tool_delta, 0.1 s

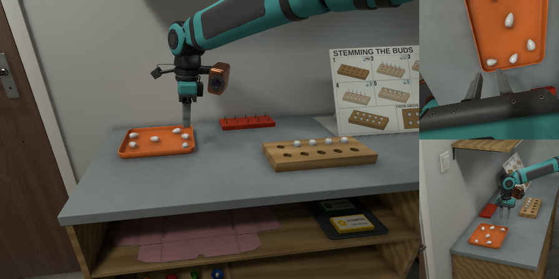R -78 264 686, -9 100 0, -14 -1 99, 31. Camera 1155, -1 43 90, 100 3 0

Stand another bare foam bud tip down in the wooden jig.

R559517513494524533500
